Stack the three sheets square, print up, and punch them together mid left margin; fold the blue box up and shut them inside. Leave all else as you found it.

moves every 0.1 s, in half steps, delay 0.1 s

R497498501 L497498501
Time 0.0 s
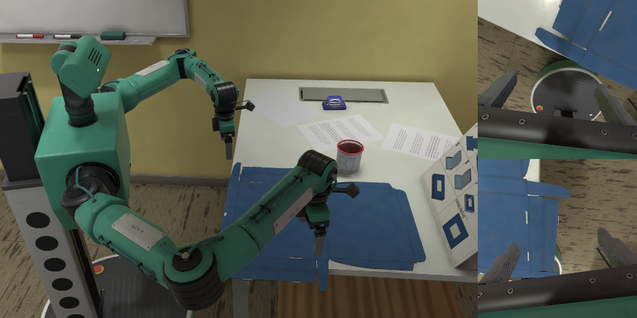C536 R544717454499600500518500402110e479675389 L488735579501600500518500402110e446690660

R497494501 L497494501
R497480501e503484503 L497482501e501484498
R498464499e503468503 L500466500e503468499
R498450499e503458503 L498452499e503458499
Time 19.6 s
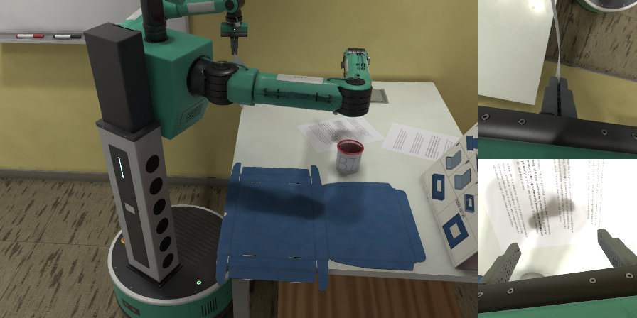C536 R605732637500600500593500537110e584667546 L494701709500600500400500505002e410664740

hold
hold
hold
hold
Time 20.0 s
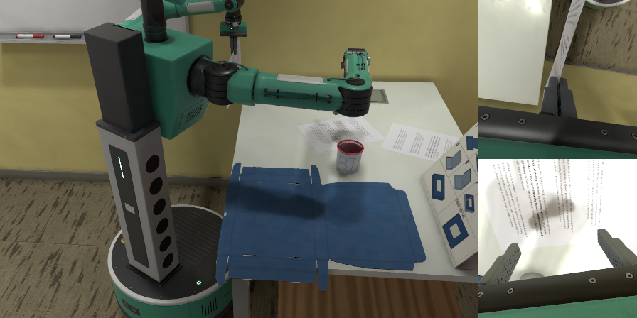C536 R605732637500600500593500537110e584667546 L493701709500600500400499508002e409664740

R496496500
R493494501 L496498499
hold
hold
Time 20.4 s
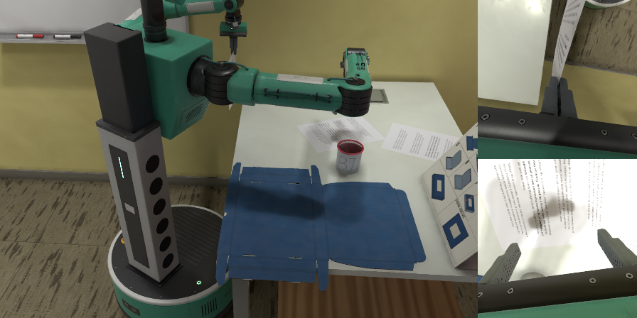C536 R604731637500600500593500537110e584667546 L493701709500600500400500508002e409664740

hold
hold
hold
hold
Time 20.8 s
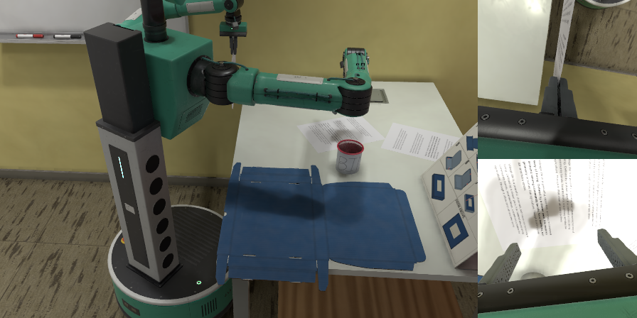C536 R604731637500600500593500537110e584667546 L493701709500600500400500508002e409664740

hold
hold
hold
hold
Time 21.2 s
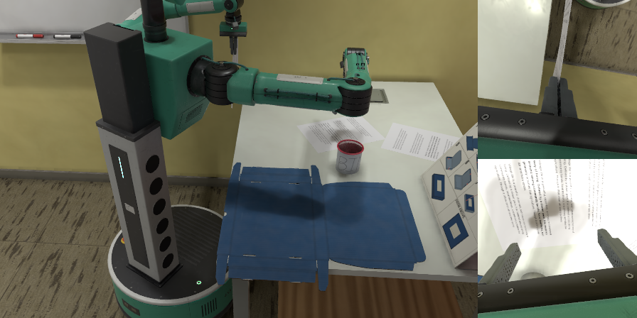C536 R604731637500600500593500537110e584667546 L493701709500600500400500508002e409664740

hold
hold
hold
hold
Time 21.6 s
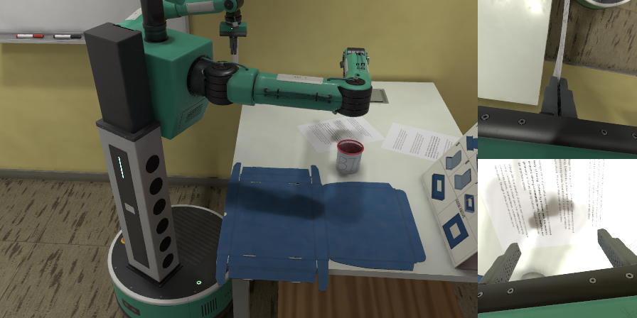C536 R604731637500600500593500537110e584667546 L493701709500600500400500508002e409664740

R494532500500502500475
R490566498
R488582497
R489580500
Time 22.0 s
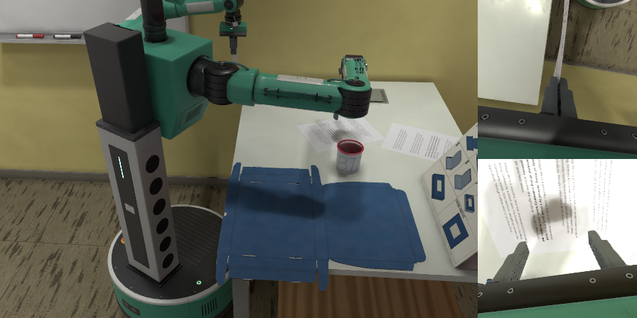C536 R603741637500600500593500536085e584669546 L493701709500600500400500508002e409664740

R492580499e503518519
R494576498e503516519
R498554499e503512519
R498530499
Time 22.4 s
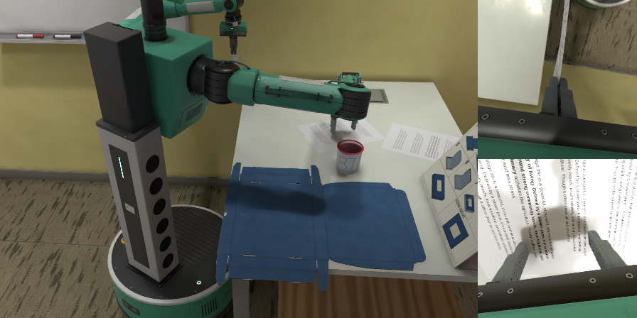C536 R602757637500600500593500536085e584673549 L493701709500600500400500508002e409664740

R498516499
R498514499
R498508499
hold
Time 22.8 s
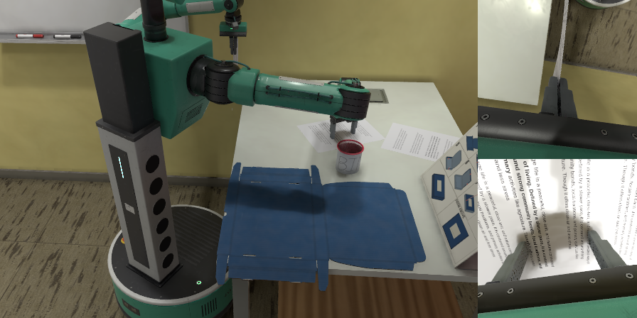C536 R602761637499600500593501537085e584674550 L493701709500600500400500508002e409664740

hold
R498504499
hold
hold
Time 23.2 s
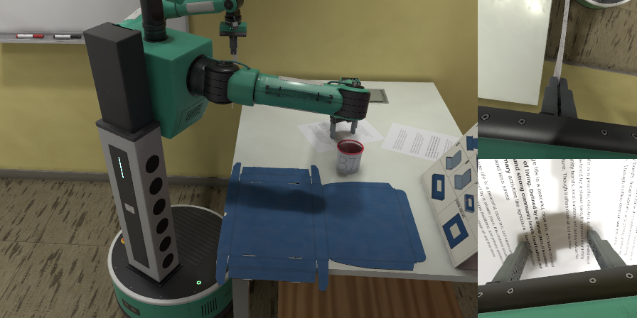C536 R602761637499600500593501536085e585674550 L493701709500600500400500508002e409664740

hold
R465504495
R432504488501502498500
R414504483
R412504482
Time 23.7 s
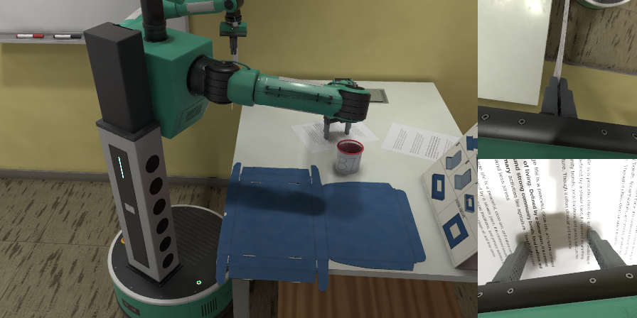C536 R594761636499600500593501536085e584674548 L493701709500600500400500508002e409664740

R412504482501494498500
R412504482501488498500
R416504488501476498500
R422504497500466500500
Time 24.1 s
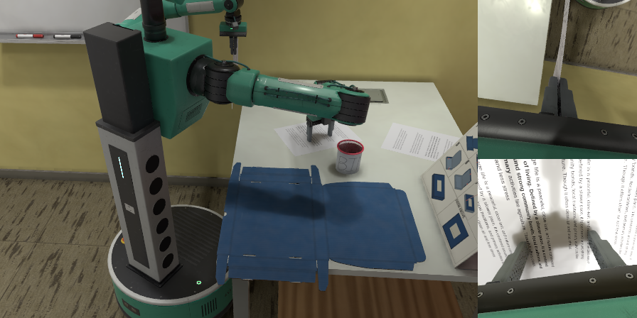C536 R577761632500600500591500541085e583674544 L493701709500600500400500508002e409664740

R425504511500460500500e508500529
R428504523501458498500e510504545
R430504537501458498500
R427504544501458498500
